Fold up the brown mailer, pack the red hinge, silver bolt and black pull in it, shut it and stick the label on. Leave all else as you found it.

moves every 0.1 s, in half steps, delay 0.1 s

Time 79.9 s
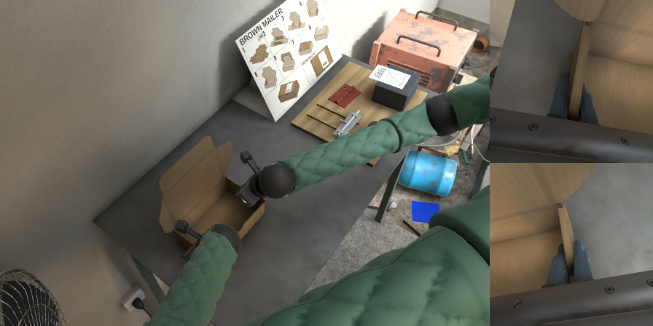C552 R480756417453578541564498577009e622715443 L448761375455582535566504575010e464637258

R506560499e491506487
R505556502504502491508e487502489
R501538502504502495508
hold
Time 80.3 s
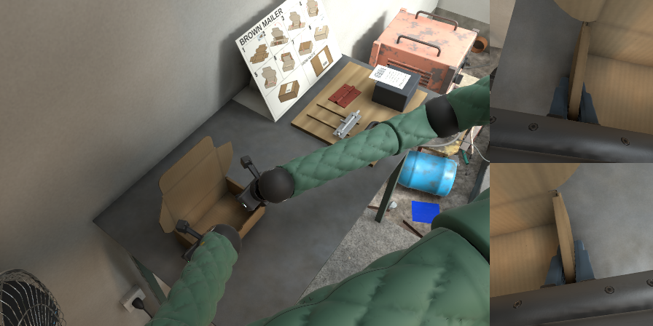C552 R481761416456580540564496577011e621715443 L448761375455582535566504575010e464637258

R499530503
hold
hold
hold
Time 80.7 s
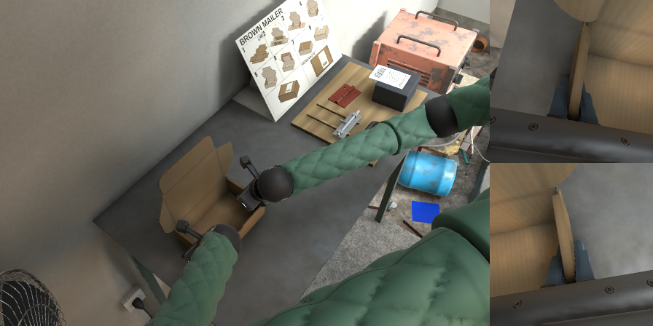C552 R481761416457581540564496577010e621715442 L448761375455582535566504575010e464637258

R499520503507502508522 L503514496507498512522
R501512502503502510500 L505508497509498509500
R501510502
L507508496
hold
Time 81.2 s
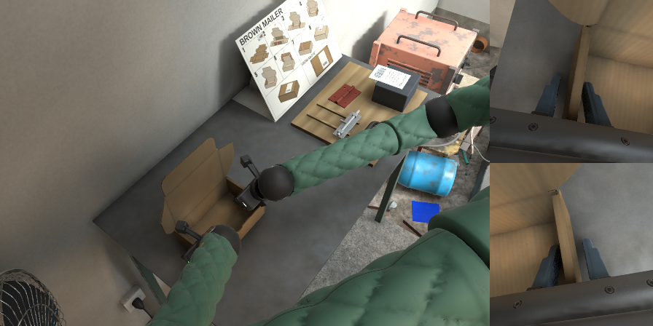C552 R481761416456581538564499577032e622716443 L448761375455582536565502576032e464637257

hold
L505510497
hold
L505510497
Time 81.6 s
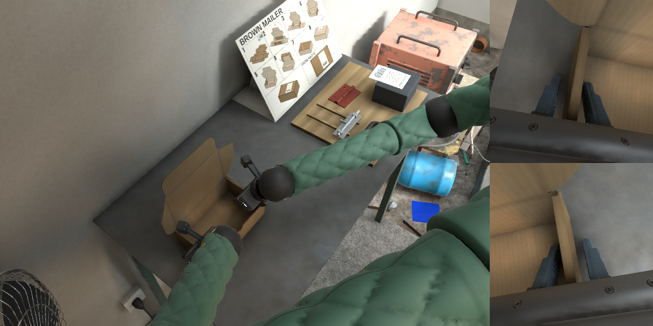C552 R481761416455580539564499577032e622716443 L448761375454581537565503576032e464637257

R502508504505502504500 L505506497506498506500
R501502502503500505500 L505498497
R501494502 L505490497507498505500
R502486504503502505500 L504484498
R504486503 L504486498
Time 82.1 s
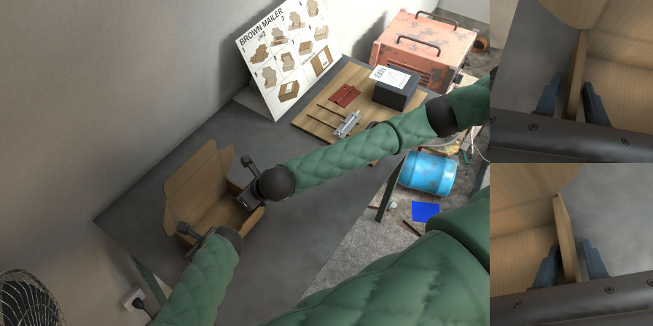C552 R481760416454580539564499577032e623716443 L449760374454580538564501577032e465637255

L504490500
hold
hold
hold
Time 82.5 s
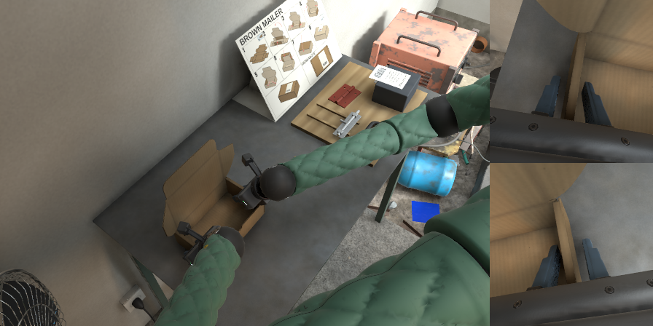C552 R481758416453579540564500577032e624716444 L449758374452579539564501577032e465636254

hold
L500500500
R504500500 L500500500
hold
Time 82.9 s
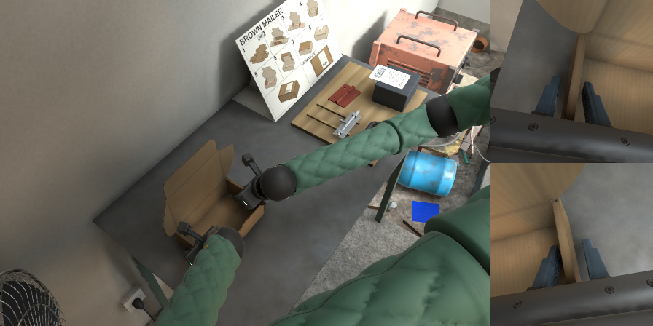C552 R481759416453579540564500577032e624716444 L448759374452579539564501577032e465637254

R503500501
hold
hold
R517456489e493492508 L516456487e501478486
R532414480e498490517 L529418477500502500500e507456462
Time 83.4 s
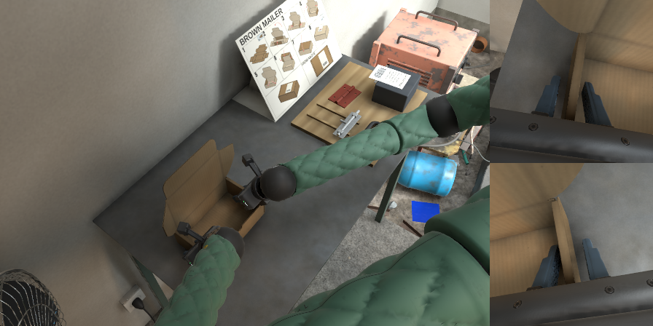C552 R482756415453579540564500577032e624716445 L449756373452579539564501577032e466635253

R546400488e506490524 L529412475495510498500
R554410507500498500500e517490532 L524428473489520497500
R560440538499488494500e534482554 L509444475484528495500
R566468566500476488500e551474577 L499454473481530495500
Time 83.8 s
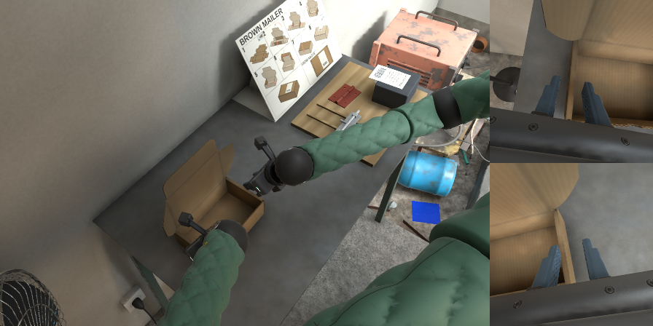C552 R493738417452579538561499579032e630714453 L454740367459582539574505567032e469623242

R568486581501470486500e562468587 L491462471483530494500
R569488583500470484500e562460587 L485466465482532492500
R571488584502468483500 L480466459480534493500
R571488579502468483500 L480468461481532495500
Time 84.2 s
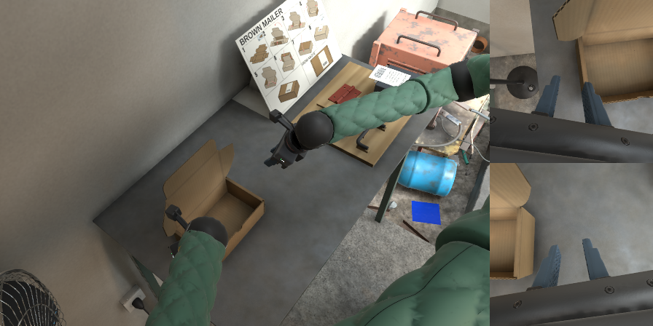C552 R507736434454584528541492591032e646706472 L450732360472589535588509547032e473616234

R573488583501468481500 L477470458481532495500
R571490579499468482500e563442573 L476470461481532495503
R571490584500468484500e564438570 L476470461481532495500
R570490582500468484503e562440562 L476468465481532495500
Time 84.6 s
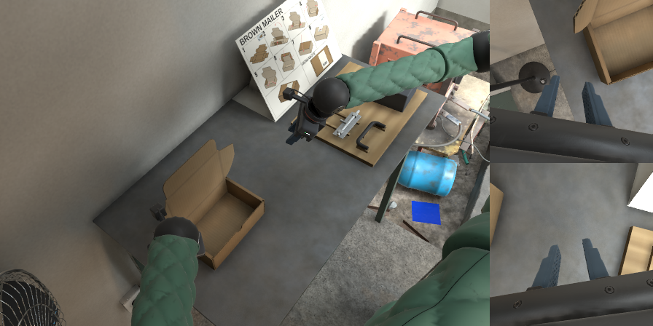C552 R522733452460590518517488598032e662694488 L445726352483595528597510524035e476613228

R573490583500468484500e560440556 L470466471481532495500
R573488583500468484500e560438551 L468462479480534493500
R571490579500468484500 L467464491480532493500
R570488582500468484500 L466464500481532495500
